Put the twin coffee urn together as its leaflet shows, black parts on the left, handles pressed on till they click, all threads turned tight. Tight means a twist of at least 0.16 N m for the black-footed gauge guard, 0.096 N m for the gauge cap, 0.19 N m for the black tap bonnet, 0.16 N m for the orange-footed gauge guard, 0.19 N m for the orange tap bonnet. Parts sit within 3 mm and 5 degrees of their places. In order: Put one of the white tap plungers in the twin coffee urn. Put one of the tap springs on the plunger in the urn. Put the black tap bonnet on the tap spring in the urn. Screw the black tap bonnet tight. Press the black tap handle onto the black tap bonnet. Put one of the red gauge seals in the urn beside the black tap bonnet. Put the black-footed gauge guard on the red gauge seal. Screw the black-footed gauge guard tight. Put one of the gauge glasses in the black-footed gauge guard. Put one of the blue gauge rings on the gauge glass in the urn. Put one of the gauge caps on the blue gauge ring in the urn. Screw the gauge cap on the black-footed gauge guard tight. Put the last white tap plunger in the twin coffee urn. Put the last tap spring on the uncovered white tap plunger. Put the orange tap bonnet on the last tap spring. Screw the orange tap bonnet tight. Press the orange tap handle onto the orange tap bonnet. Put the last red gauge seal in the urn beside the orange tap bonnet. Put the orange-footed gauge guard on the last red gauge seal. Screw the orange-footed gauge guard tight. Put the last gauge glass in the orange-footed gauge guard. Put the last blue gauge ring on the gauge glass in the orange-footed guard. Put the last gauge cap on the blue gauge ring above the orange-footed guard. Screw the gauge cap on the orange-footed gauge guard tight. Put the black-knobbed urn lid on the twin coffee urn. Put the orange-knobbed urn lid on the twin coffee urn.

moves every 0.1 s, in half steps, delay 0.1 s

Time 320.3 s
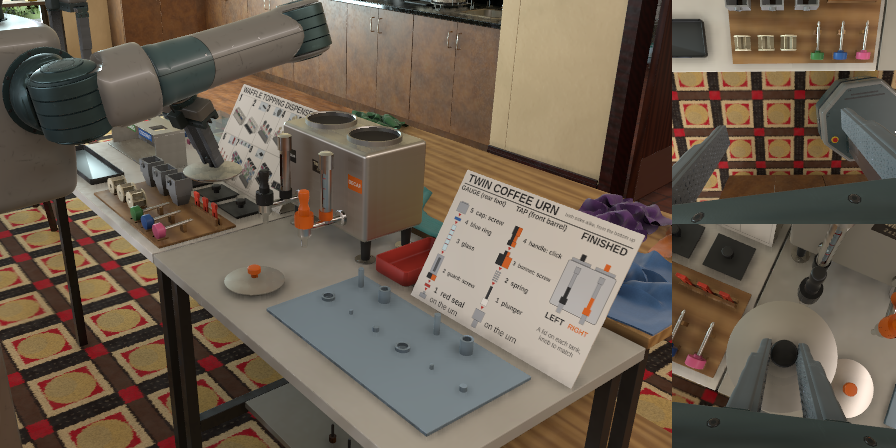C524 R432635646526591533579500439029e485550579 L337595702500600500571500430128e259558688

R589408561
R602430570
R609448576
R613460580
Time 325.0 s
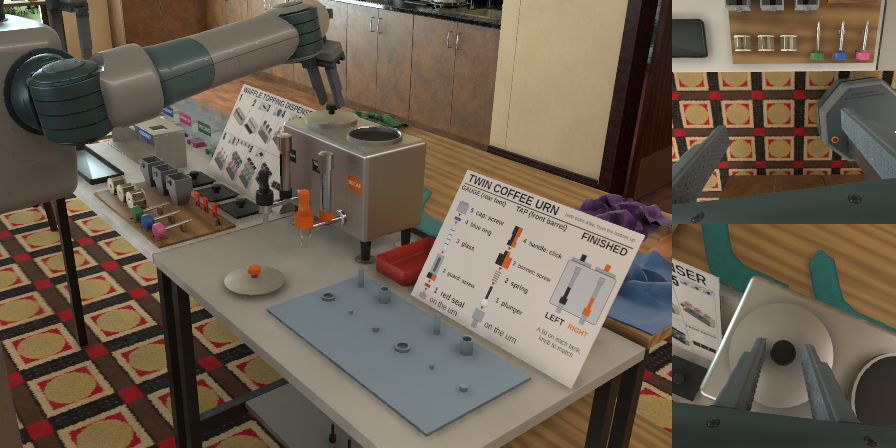C524 R498616694525591533579501439048e482554584 L337595702500600500571500430128e259558688

R454502404e553474423
R448530392500500500500e557490417
R446548386e552498421
R443554385
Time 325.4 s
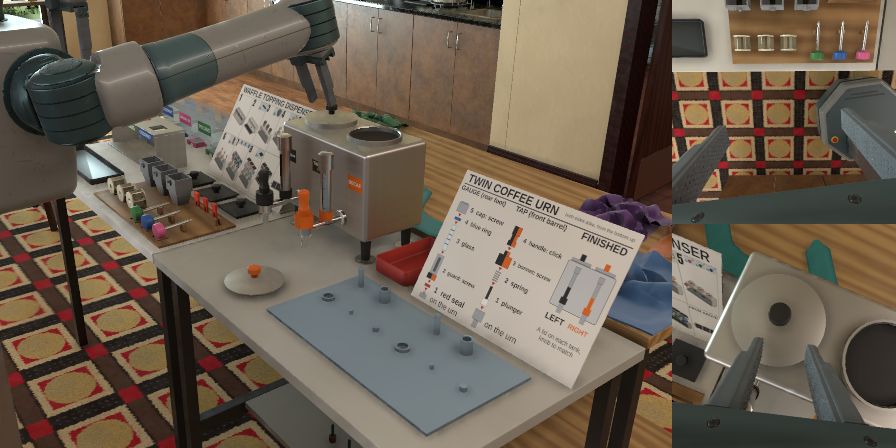C524 R491615681525591533579500439048e489551574 L337595702500600500571500430128e259558688

R443558385
R441560386
R443560385
R443560385
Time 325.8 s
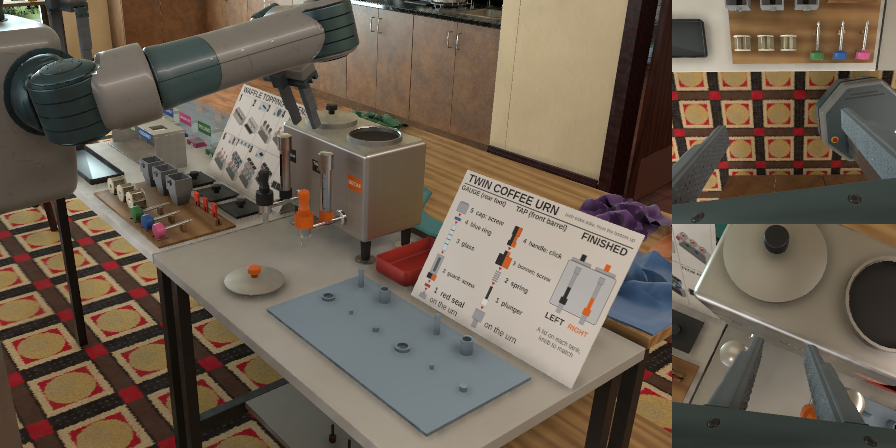C524 R482625663526591534579500439048e497552561 L337595702500600500571500430128e259558688

R444560387
R444560387500500500500
R444560387
R445560389
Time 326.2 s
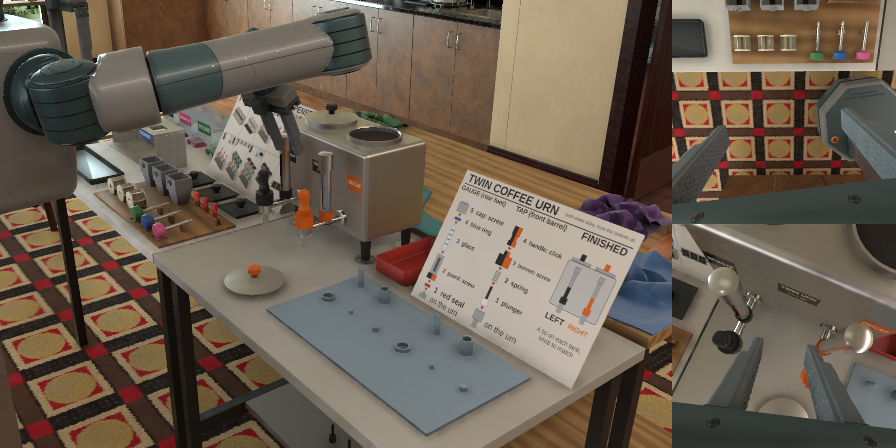C524 R473635644526591534579500439048e502556552 L337595702500600500571500430128e259558688

R446564391e517538464
R448572396e514546472
R452582403e511556480
R457594414
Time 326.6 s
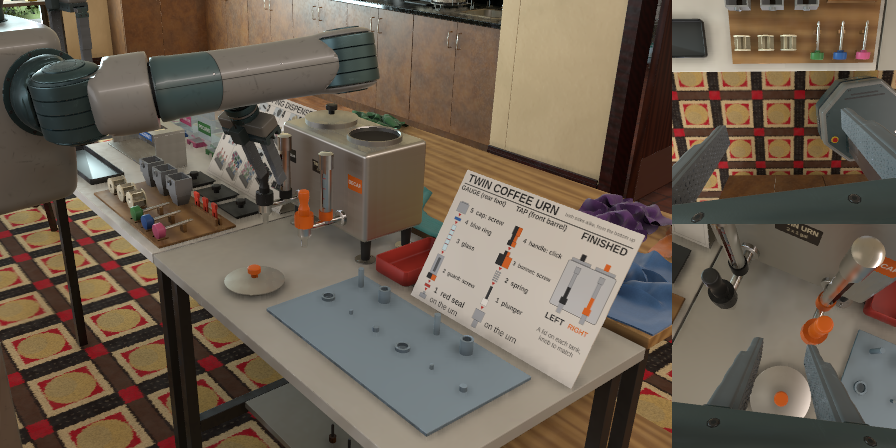C524 R463647625526590534579500439048e505565544 L337595702500600500571500430128e259558688

R463606424
R470614439
R477620454
R482618466
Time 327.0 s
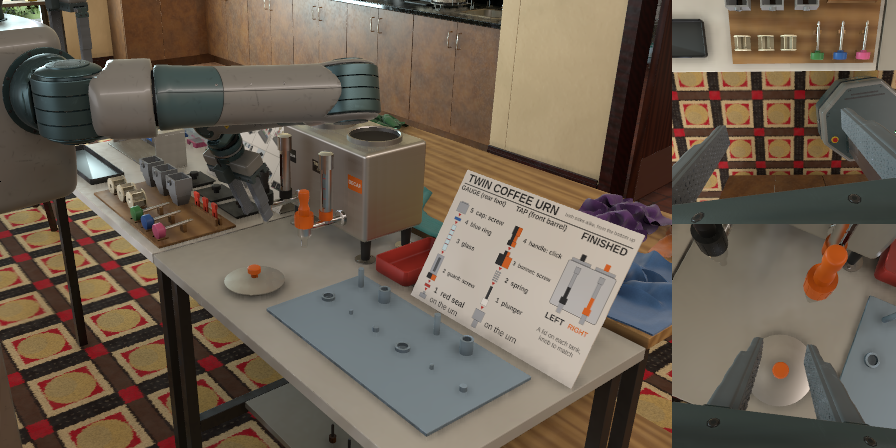C524 R458665613526591534579500439048e506580543 L337595702500600500571500430128e259558688

R490608478
R494582487e491558500
R497546493
R498518495
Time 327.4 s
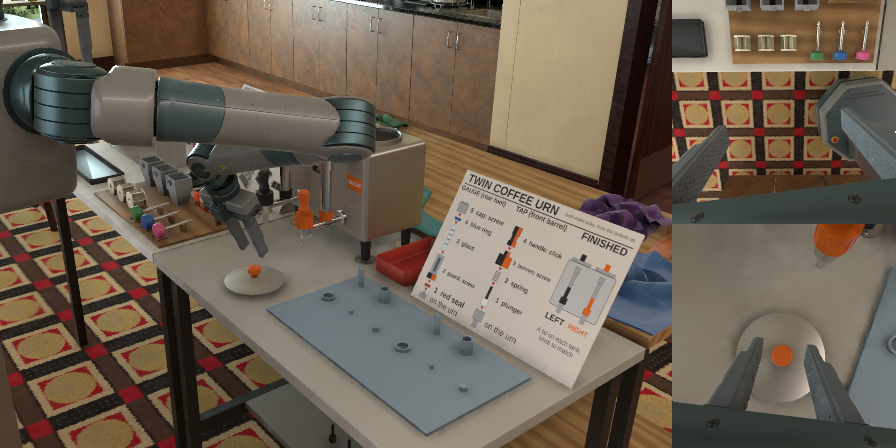C524 R456681610526591533579500439048e504591542 L338595702500600500571500430128e259558688

hold
hold
hold
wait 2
R502498499
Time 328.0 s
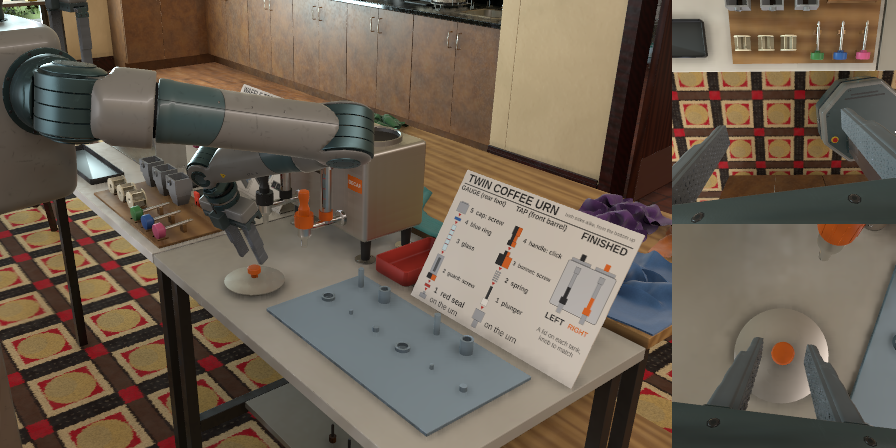C524 R456683609526591533579500439048e504592542 L337595702500600500571500430128e259558688

hold
hold
R500500500
hold
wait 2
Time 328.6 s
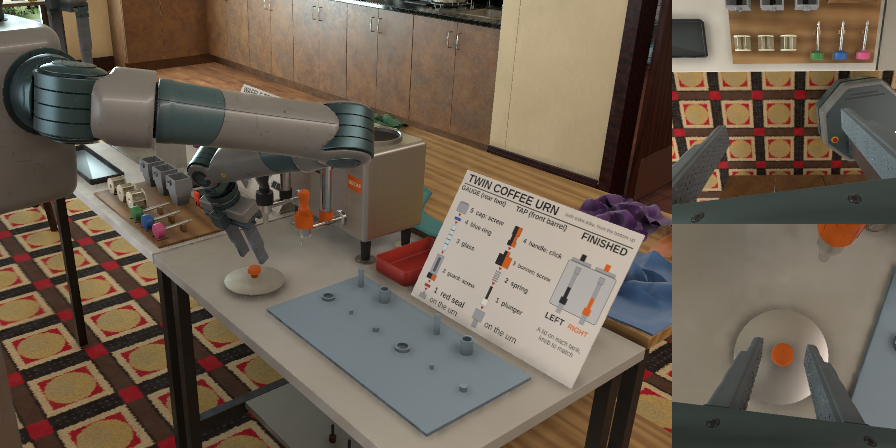C524 R456684610526591533579500439048e504592542 L337595702500600500571500430128e259558688

R501516497
R501534497
R500542496
R501540497502500499500
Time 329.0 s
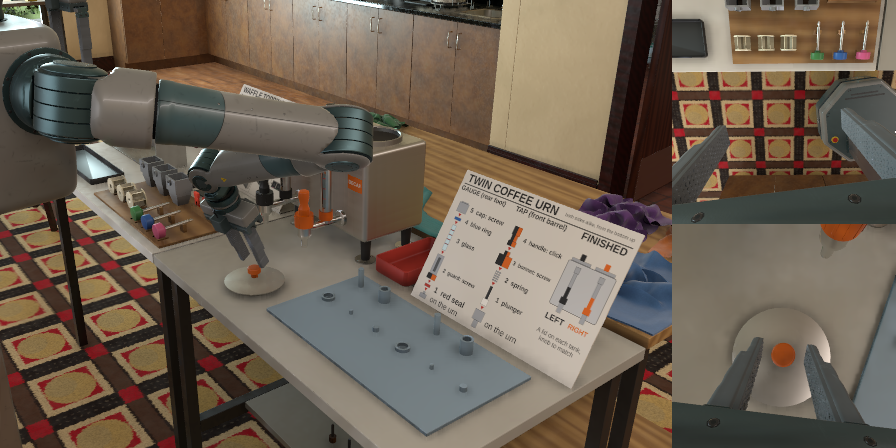C524 R456687610526591533579500439048e504594542 L337595702500600500571500430128e259558688

R501532497
R498528496
hold
R501508497
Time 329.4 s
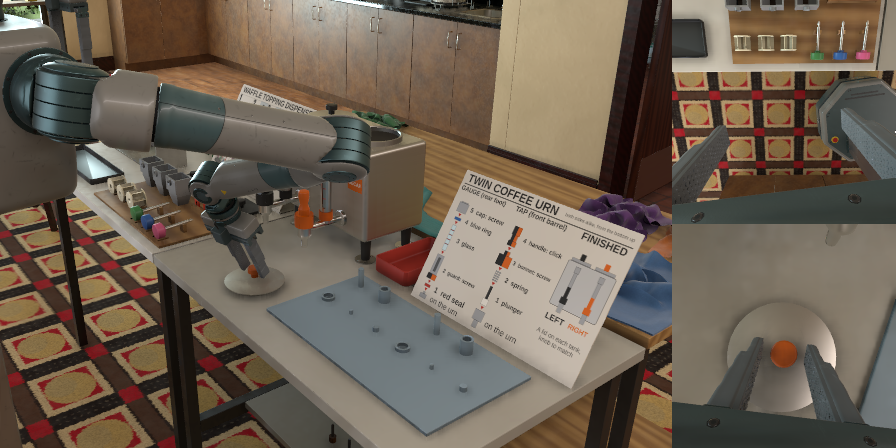C524 R456693610526590534579500439048e503598542 L337595702500600500571500430128e259558688

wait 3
R499498498500500500460
R499498498500500500460
R499498498500500500460
hold
hold
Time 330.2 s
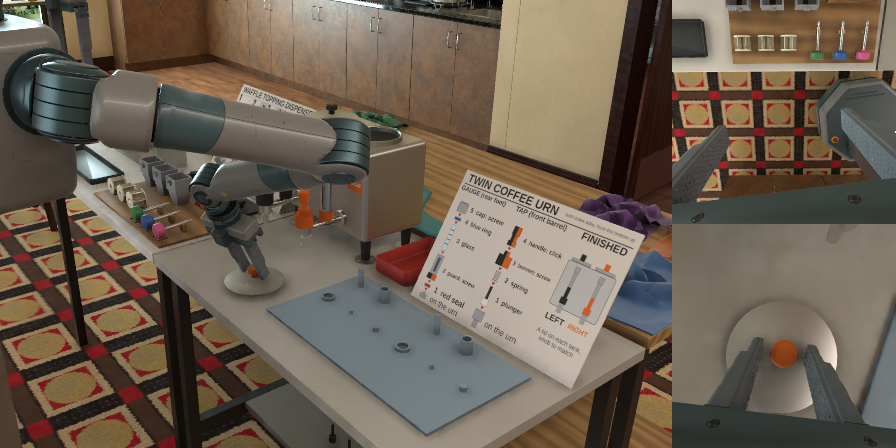C524 R456693610526590534579500439048e502599542 L337595702500600500571500430128e259558688

R499498498500500500460
hold
hold
R499482498
R501452497
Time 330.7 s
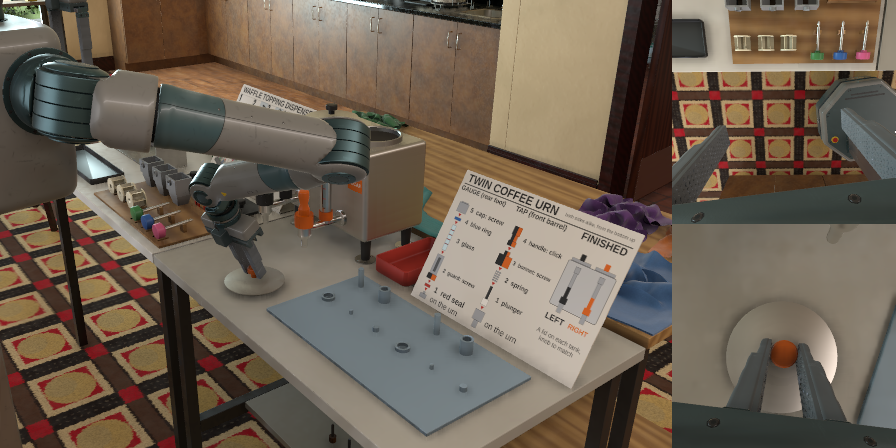C524 R456693610526591534579500439029e502599542 L338595702500600500571500430128e259558688

R501414497
R500382496500504500500e516422501
R500364496500506500500e515406504
R500356496500508500500e513396505
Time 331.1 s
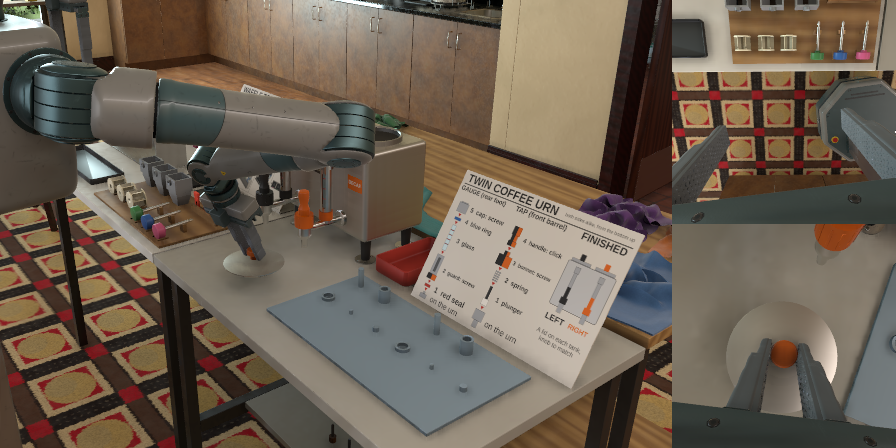C524 R456679610526591534579500438029e504592542 L338595702500600500571500430128e259558688

R500354496e508392503
R500354496500506500500e504390500 Le503496501
R504354500500508500500e502390495
R513356505500508500500e497390488
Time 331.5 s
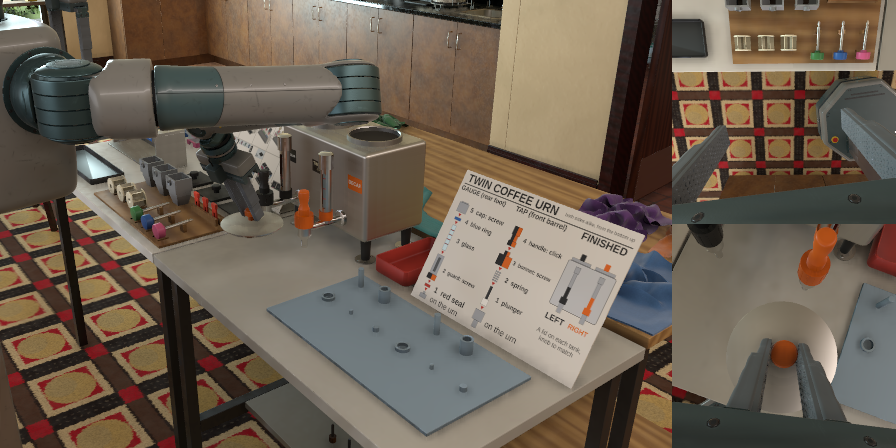C524 R456652610527591532576500435029e506570542 L337595702500600500571500430128e259557688

R527360516500508500500e496390477
R544368528500508500500
R561380542502510499500
R578398557502510499500
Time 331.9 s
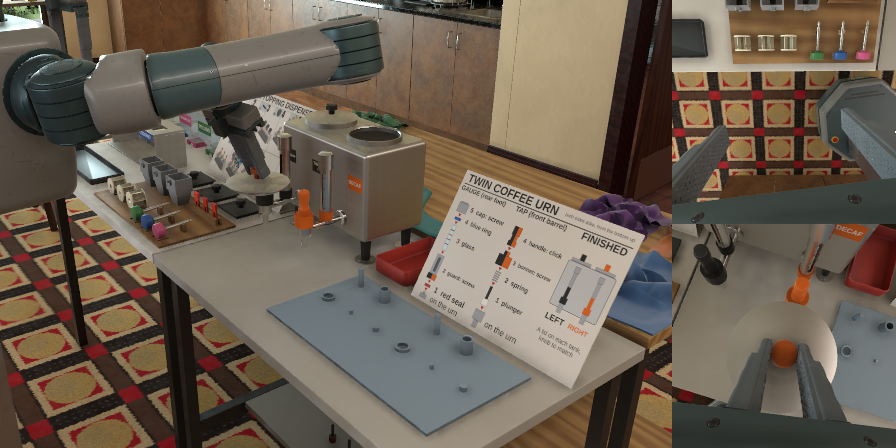C524 R463630614529591531573500431029e505553538 L337595702500600500571500430128e259557688

R592418568502508499500
R604438574502508499500
R610454577502508499500e495486504
R613464580502508499500
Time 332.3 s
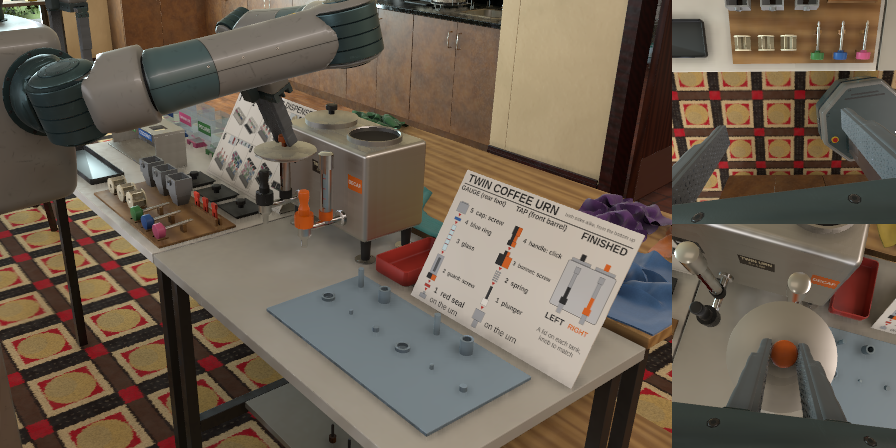C524 R479619626530591529569500428029e505548536 L338595702500600500571500430128e259557688

R614468582502508499500
R614472582
R612474583501506497500
R614476582503506497500
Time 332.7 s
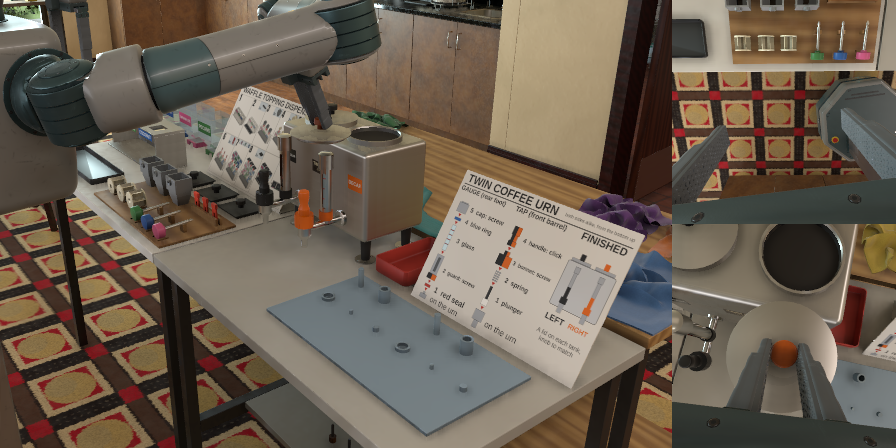C524 R495615639530591528567501425029e504547539 L337595702500600500571500430128e259558688

R612480583503506497500
R614486582504506498500e480512573
R605502575501508497500e477516574
R587520561501508497500
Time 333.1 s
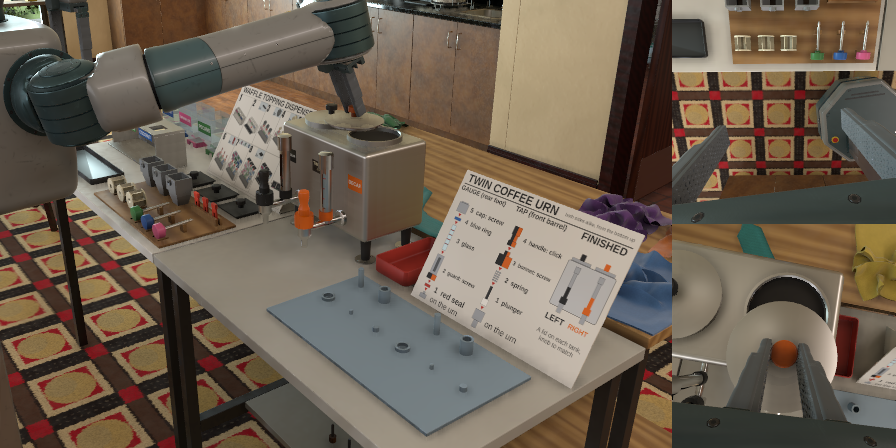C524 R514612653531591527564501423029e502549548 L338595702500600500571500430128e259558688

R559528543501508497500
R534520522
hold
hold
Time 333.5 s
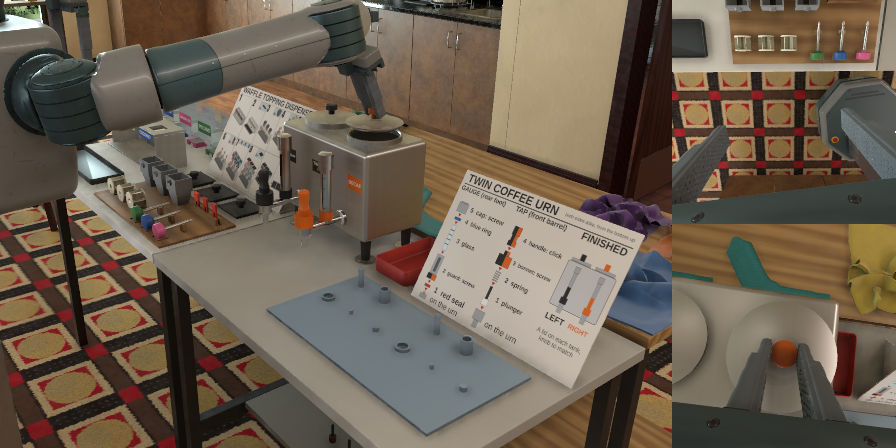C524 R524616661533591526561500420029e499552557 L338595702500600500571500430128e259558688

hold
hold
R498508501
R498518501501500502500
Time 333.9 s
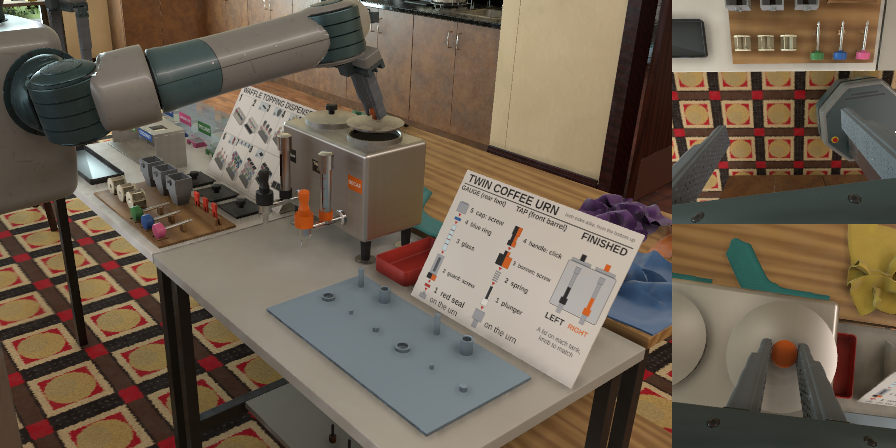C524 R524616661533591526561500420029e499553558 L337595702500600500571500430128e259558688

R498526501
R499526498
R498524496
R498520496
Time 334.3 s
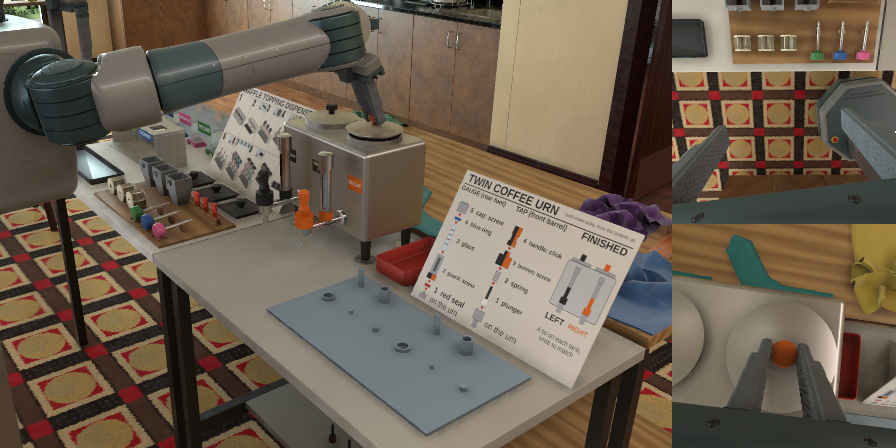C524 R524621662533591526561501420029e499555558 L338595702500600500571500430128e259558688

hold
hold
hold
hold
hold
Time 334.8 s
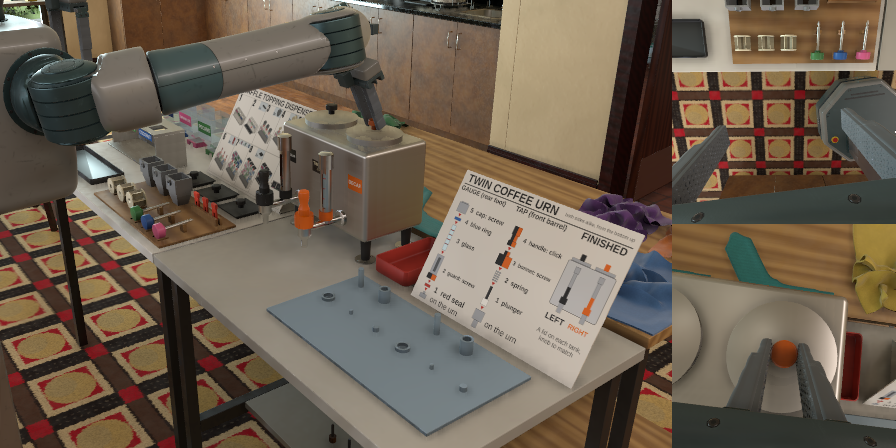C524 R524623662533591526561500420029e499556558 L337595702500600500571500430128e259557688

R501500497500500500513
hold
hold
hold
R498480496
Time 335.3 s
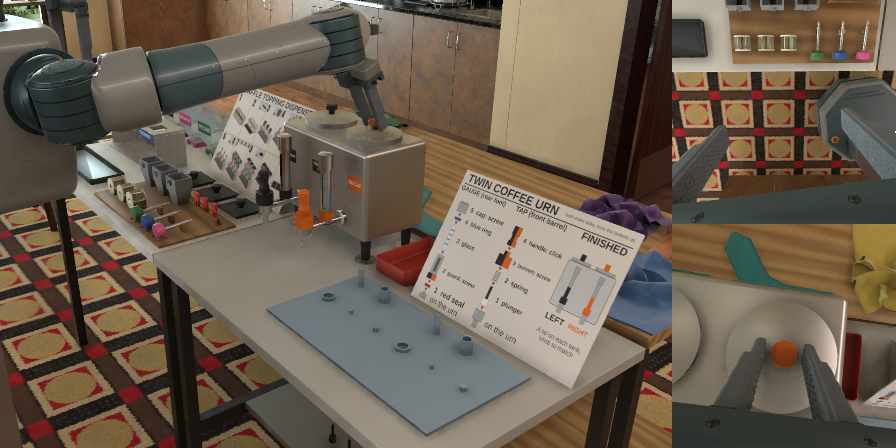C524 R524623662533591526561500420042e499556559 L337595702500600500571500430128e259558688

R498450496
R490416492501498502540
R474390486498496505540
R446392472494494507539
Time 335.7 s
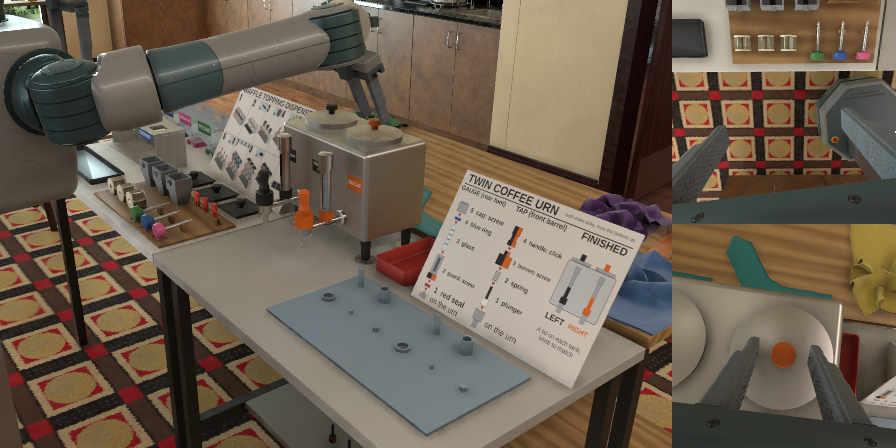C524 R524617662533591526561501421071e498553558 L338595702500600500571500430128e259557688

R412412461493494508500
R385444451493496508500
R371470444493496508500
R365486440493496508500e498468481
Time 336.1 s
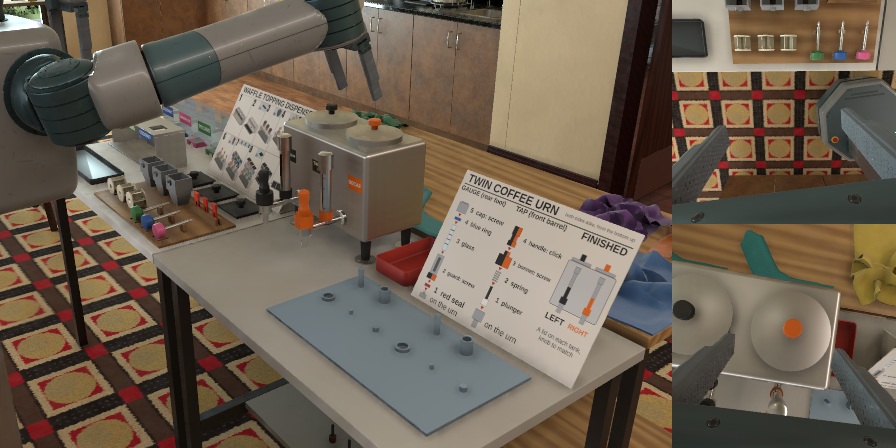C524 R512601657529593524563501423110e498544555 L337595702500600500571500430128e259558688

R363494440493494508500
R361496440493494510500
R361496440492494510500
R369498443492496510500
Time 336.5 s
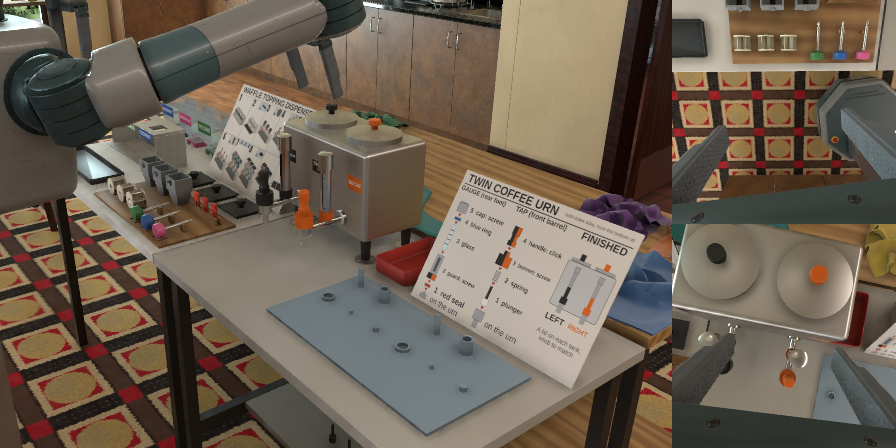C524 R486599646524595522566500425110e498538551 L337595702500600500571500430128e259557688

R382498448493496508500
R409498460
R447498476
R476500487
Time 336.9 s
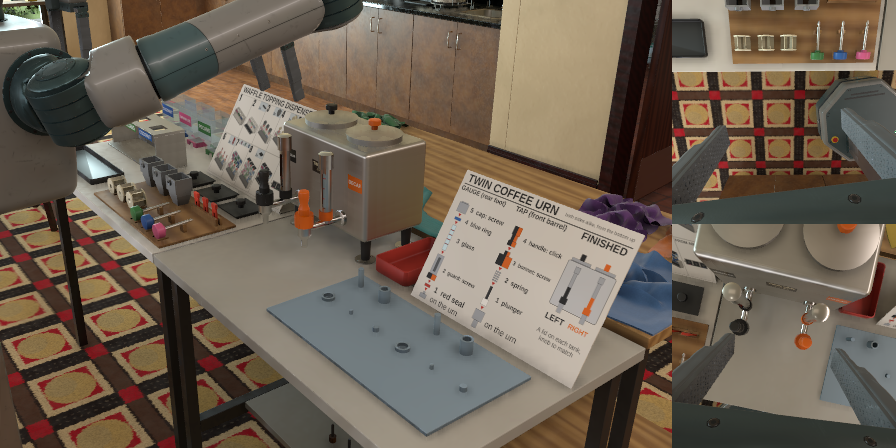C524 R468599639521596519567500426110e496535552 L337595702500600500571500430128e259557688

R493500494499500503500
hold
hold
hold
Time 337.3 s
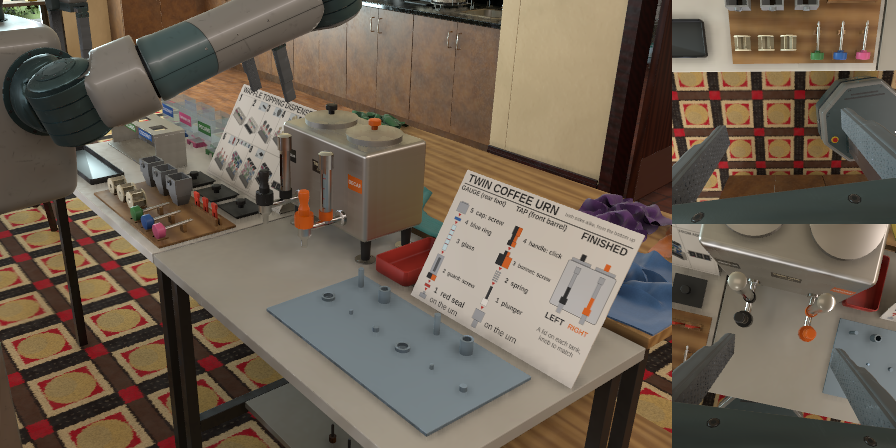C524 R467599638520596518567500426110e496535552 L338595702500600500571500430128e259557688

hold
R500500496
hold
hold
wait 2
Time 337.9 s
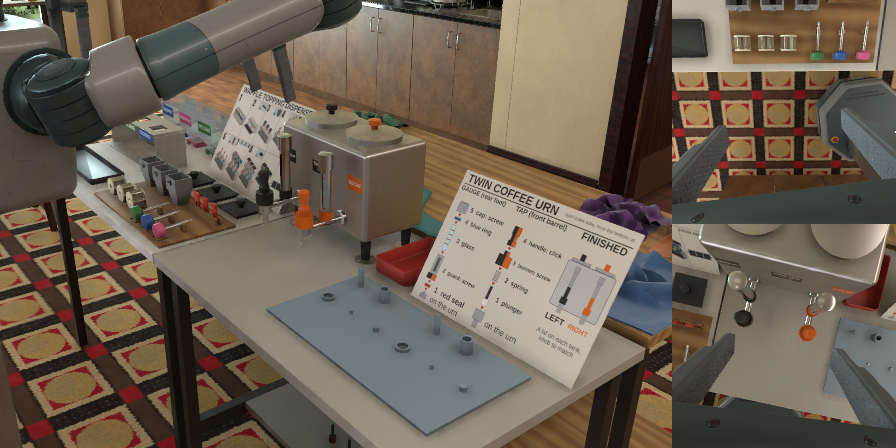C524 R467599638519596518567500426110e496535552 L337595702500600500571500430128e259557688

hold
hold
hold
hold
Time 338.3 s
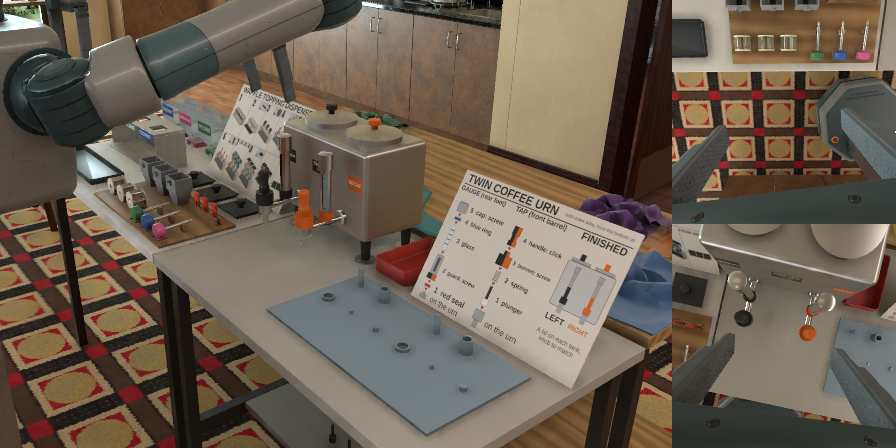C524 R467599638519596518567500426110e496536552 L337595702500600500571500430128e259557688

hold
hold
hold
hold
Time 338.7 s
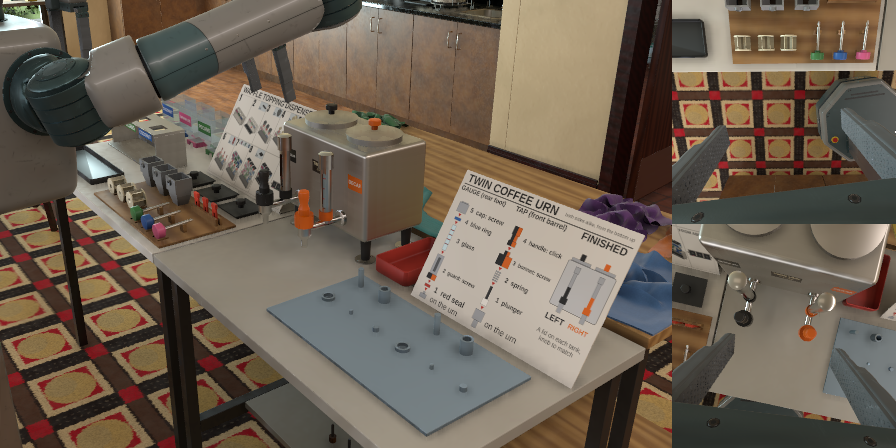C524 R467599638519596518567500426110e496536552 L337595702500600500571500430128e259557688

done
